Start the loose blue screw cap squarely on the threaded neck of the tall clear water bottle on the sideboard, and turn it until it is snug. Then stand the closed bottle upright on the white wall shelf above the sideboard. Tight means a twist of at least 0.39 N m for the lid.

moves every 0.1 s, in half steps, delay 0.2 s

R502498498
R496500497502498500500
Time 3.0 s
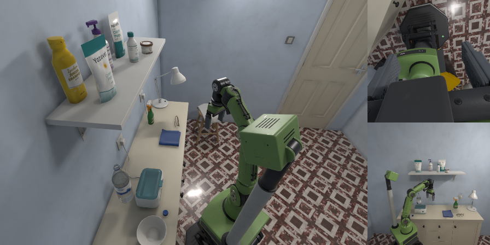C541 R548661435500600500576500565094e574627381

R486504498504496503500
R466508494507494505500
R444514493511490508500
R431520488515488509500
R427520486514486511500
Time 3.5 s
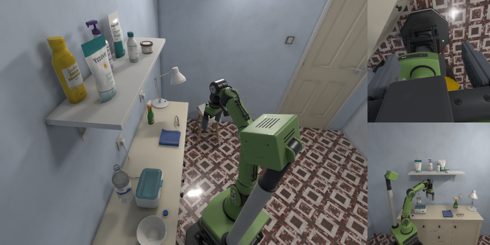C541 R540663434497600505572499569094e573626379

R428518484514486511500
R426520484514486513500
R424520479514486514500
R425520477514486514500
R417522474516484515500
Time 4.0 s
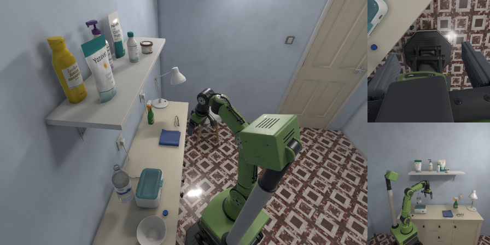C541 R519670430486597517563496578094e569626372

R400528465517480519500
R388532455516478523500
R385530446516478525500
R386530440514478527500
R391530435512478526500
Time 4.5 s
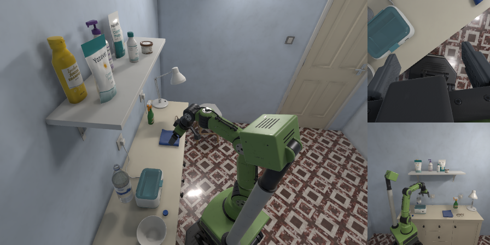C541 R490678419464590526549494587094e565626367

R392528429510478528500
R395526424506478527500
R402526421504478527500
R406524419504478525500
R418522423502480523500
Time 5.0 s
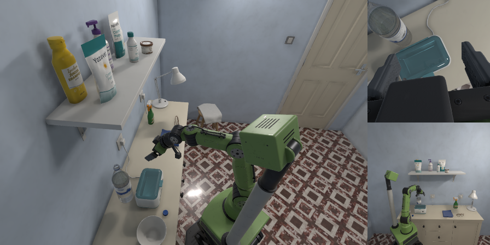C541 R460687400439576523531497595094e557628366

R432516436501484520500
R451512451499488516500
R471506469500492512500
R485502483
R495498493500498502500
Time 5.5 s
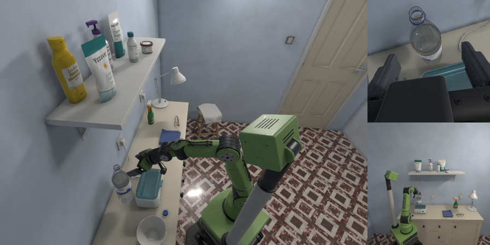C541 R443692384426565514519500598094e548631364

hold
hold
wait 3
R504496499
R506494499
hold
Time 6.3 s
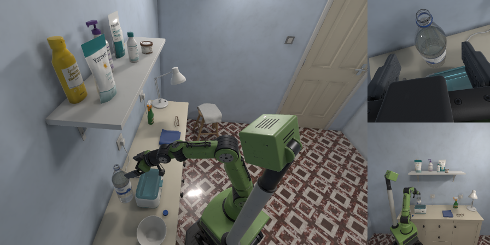C541 R442692384425565514518500598094e547631364

hold
hold
R494500501500498502497
R481502503
R463504506500500500486
R448508510500500500476
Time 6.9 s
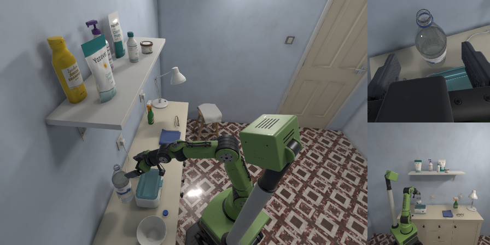C541 R442692384425564513517500599094e547631365

R438514510
R435518511500500502489
R443520511
R452520508502500502496
R466516507
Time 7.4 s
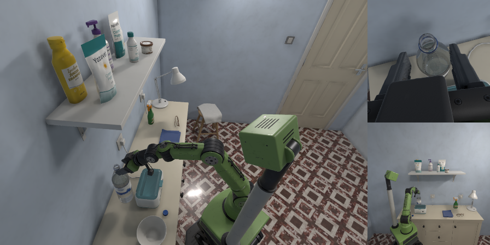C541 R425696386425565513517500599056e530642368

R481510505
R493502503
hold
R504496499500500500500
R504498499500500500460
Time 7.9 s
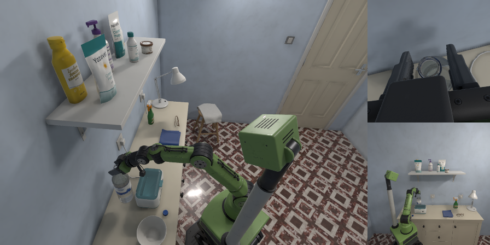C541 R418700388424564513517500599052e525647369

R502498500500500500460
R504498501500500500460
R504496501
R504496501500500500460
R502496500500500500471
hold
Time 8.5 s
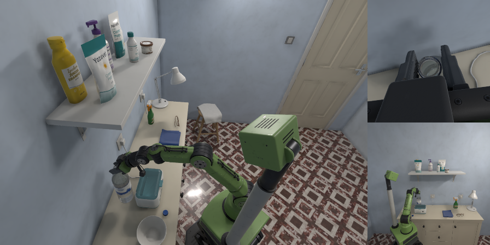C541 R418700388424564513517500599028e525647369

hold
hold
hold
R504488501
R506476503498502502500
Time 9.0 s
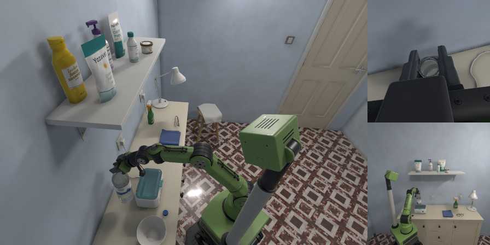C541 R418700388425564513517500599028e525647369

R507452505
R510426504
R515408509
R518394513502502502500
R524390524500504502500
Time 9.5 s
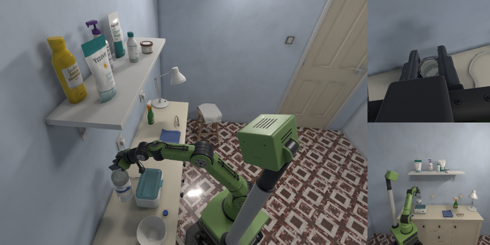C541 R418693389425565513518501598028e527645369

R530398537500506502500
R541416558502510502500
R553430574502516502500
R565456586500520500500
R572478591500522500500
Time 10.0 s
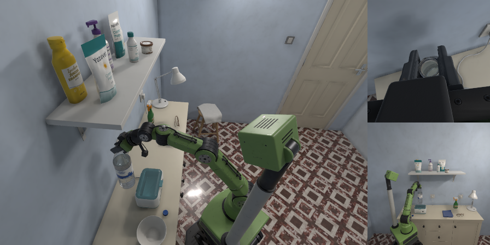C541 R426667400426564518524501597028e533641373

R578492590502524500500
R585494587502524500500
R590494582500524500500
R594492579498526500500
R597494573500526500500
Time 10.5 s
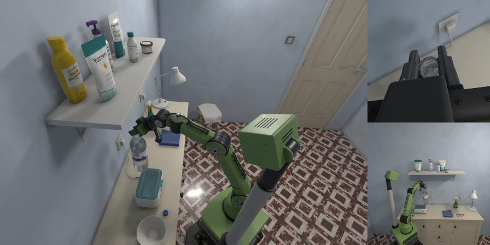C541 R443665422430564532542500591028e543635376

R596498567500524500500
R593506562500522500500
R586520557500520500500
R571540546500516500500
R555554534500512500500
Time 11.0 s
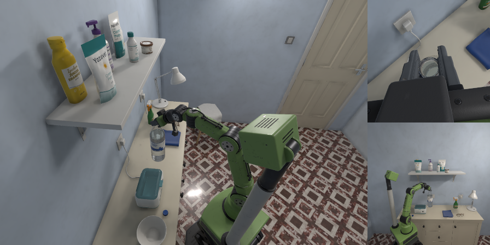C541 R470667444440564548563500578028e558629375

R539564523
R524568512
R517570505
R516566503500502500500e478508509
R514556502
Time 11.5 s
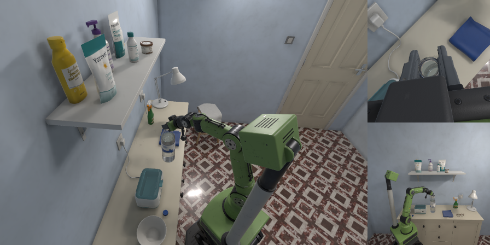C541 R481686452444564552569500573028e558629377

R510546502
R508528501
R506514499
R507504497
hold
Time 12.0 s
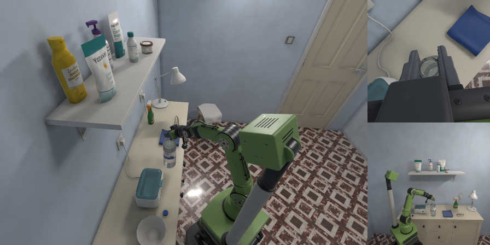C541 R482700453444564553569500572028e554631379

hold
hold
R504494499500500500500
hold
hold
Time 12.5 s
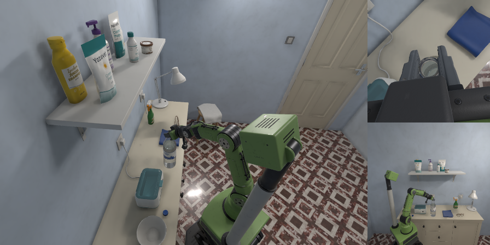C541 R482700453444564553569500572028e554631379

hold
R505492497
hold
R504492499
hold
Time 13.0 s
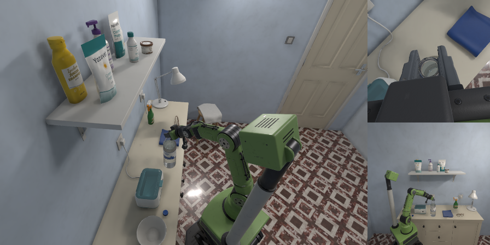C541 R482700453444564553569500572028e554631379

R504492499
R505492497
hold
hold
hold
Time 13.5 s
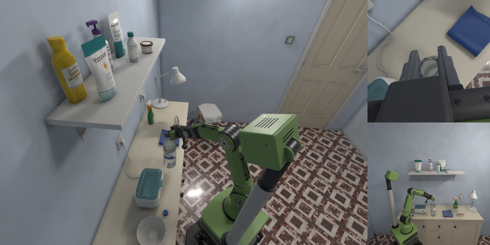C541 R482700453444564553569500572028e554631379

R504496501500500500529
hold
R504496499
hold
hold
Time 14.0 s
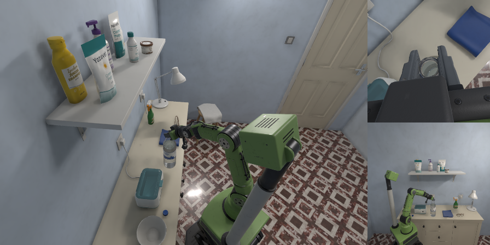C541 R482699453444564553569500572031e554631379

hold
hold
R507500495
R512498490498498498500
R524482480496498497500
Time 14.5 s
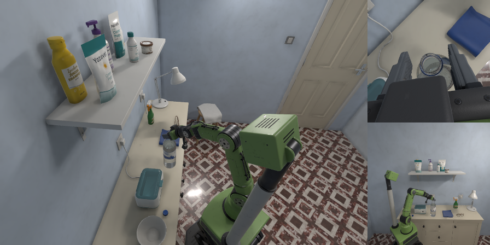C541 R482699453444564553569500572057e555631379

R536464469
R542462444492498497500
R540472416485494493500
R526502395473492489500
R505536383464490482500
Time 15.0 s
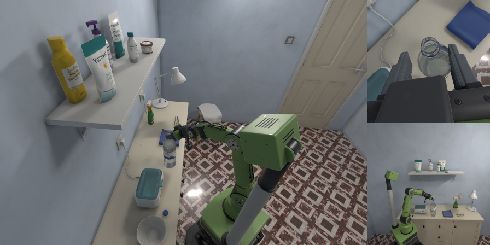C541 R490693442445568549568502573057e567626370

R492556381461490477500
R488562380464492474500
R490564381468492470500
R493566383471492469500
R494568388477494470500
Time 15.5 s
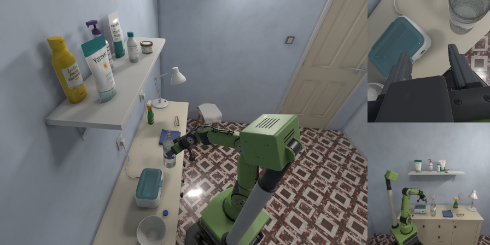C541 R490705411457588521564513576057e565626368

R495570394483496471500
R497574398487496471500
R496578404489496472500
R496582412492498476500
R497582420495498481500
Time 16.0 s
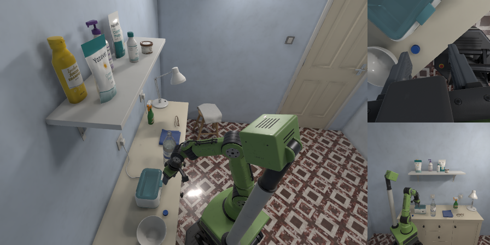C541 R488725381484599503563509577057e548631367

R499572433498498486500
R501560447500498490500
R500542465499500494500
R501526480499500496500
R502512490
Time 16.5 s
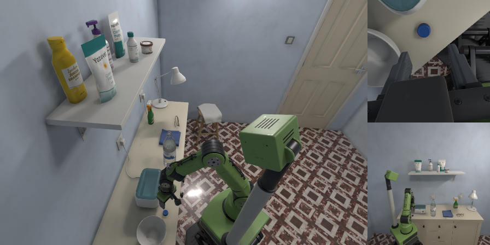C541 R487746363500600499563501578057e532640364

hold
hold
R502504502502500502500
R500514502
R497530504
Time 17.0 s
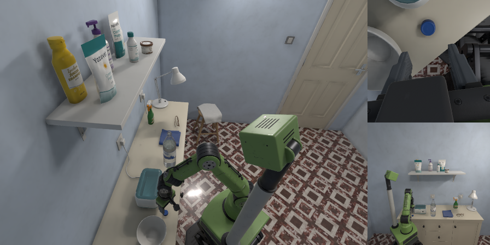C541 R486749361501600499563500578057e530642363

R495544505500500502495
R495554507
R497560508500500500492
R497556506
R500546502
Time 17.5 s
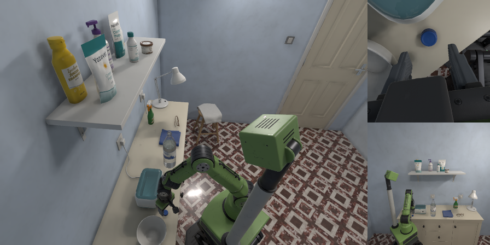C541 R485761362500600500563500578050e522650364

R502530500
R504518501
R502508498
hold
hold
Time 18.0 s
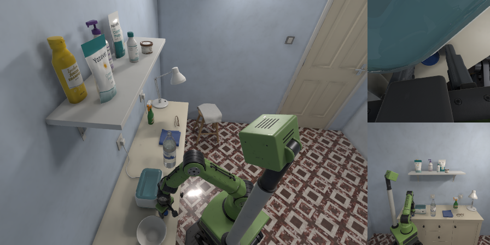C541 R484770363500600500563500578049e517655365

R504496501500500500460
R504496501500500500460
R502498500500500500460
hold
R502498500500500502465
hold
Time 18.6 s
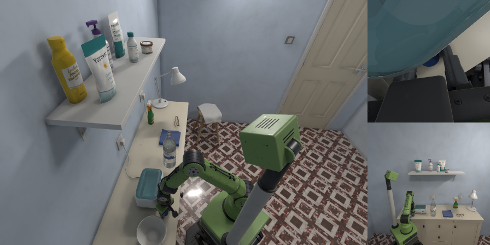C541 R484771363500600500563500578031e517655365

hold
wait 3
R502494498
R502486498e500490490
R502476500e498478489
R502464502e496468497
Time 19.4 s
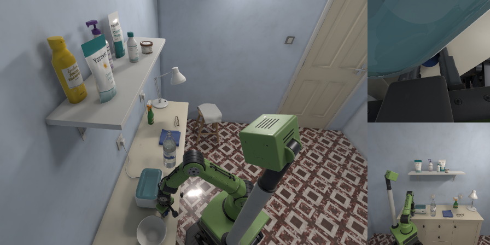C541 R484770363499600500563501578031e517654364

R504456501e500460500
R504446501e504454499
R502452498e502458500
R502458498e498464500
R502460500e498464500
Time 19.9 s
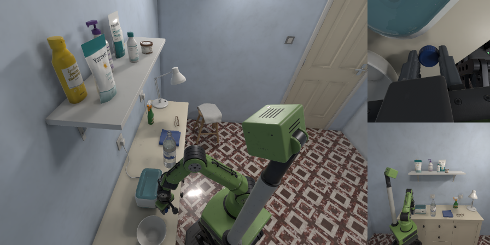C541 R484759363499600500563501578031e518643364

R502458500e498462500
R502456500e498460500
R502456500e498460500
R502456500e498460500
R502458498e498460500
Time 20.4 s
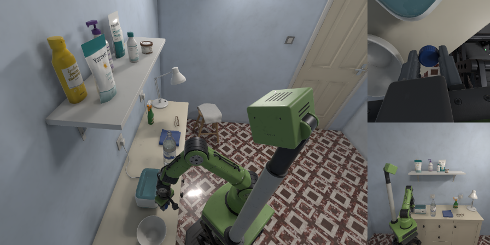C541 R484748363500600500563501578031e518631364

R502458498e498460500
R504458501e496462499
R504456501e498460500
R502456500e498460500
R502458500e498462500
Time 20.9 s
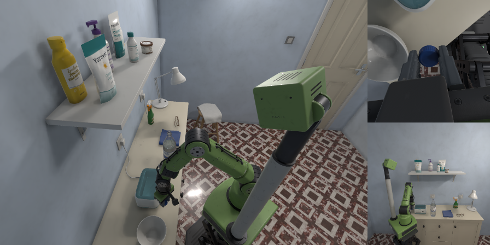C541 R484736363500600500563501578031e518620364

R502460498e496464499
R502466498e492468499
R502478500e490478498
R504490501e494490499
Re498500500
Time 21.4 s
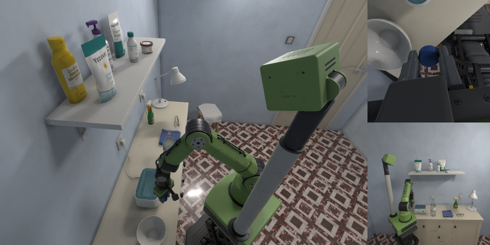C541 R484726363499600500563501578031e517610364

hold
hold
hold
R503486507502494498500
R503476519502486498500
